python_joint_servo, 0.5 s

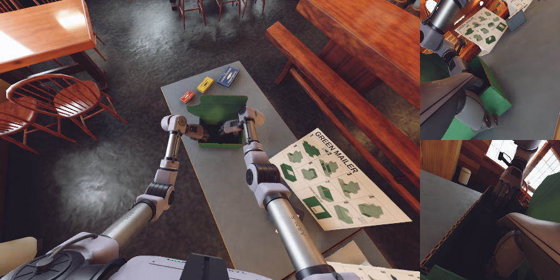R joints 44 -10 37 31 -81 -87, 568 -57 818, -6 1 -100, -2 100 1, 61, tips 15 9 124, 24 84 125, 5 85 125, -14 85 121, -36 85 109. L joints 20 -4 80 37 -91 -81, 516 115 836, 8 -9 -99, -8 99 -9, 41, tips 15 -30 124, 24 -86 125, 5 -88 125, -14 -83 122, -34 -75 109. Torso joints 525. Base. Head 8 68. Camera 216 8 1613, 37 5 -93, 14 -99 0
right.servo_j([0.769, -0.181, 0.638, 0.533, -1.418, -1.526])
right.gripper.move(0.061)
right.move_thumb(0.015, 0.009, 0.124)
right.move_index(0.024, 0.084, 0.125)
right.move_middle(0.005, 0.085, 0.125)
right.move_ring(-0.014, 0.085, 0.121)
right.move_little(-0.036, 0.085, 0.109)
left.servo_j([0.358, -0.076, 1.390, 0.654, -1.582, -1.422])
left.gripper.move(0.041)
left.move_thumb(0.015, -0.030, 0.124)
left.move_index(0.024, -0.086, 0.125)
left.move_middle(0.005, -0.088, 0.125)
left.move_ring(-0.014, -0.083, 0.122)
left.move_little(-0.034, -0.075, 0.109)
torso.move(0.525)
base.move(0.000, 0.000, 0.000)
head.move(0.140, 1.194)

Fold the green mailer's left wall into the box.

right.servo_j([0.766, -0.184, 0.621, 0.505, -1.404, -1.516])
right.gripper.move(0.060)
right.move_thumb(0.014, 0.009, 0.124)
right.move_middle(0.005, 0.082, 0.127)
left.servo_j([0.351, -0.060, 1.404, 0.695, -1.583, -1.420])
left.gripper.move(0.035)
left.move_thumb(0.015, -0.036, 0.124)
left.move_index(0.024, -0.084, 0.125)
left.move_ring(-0.014, -0.082, 0.122)
head.move(0.137, 1.194)
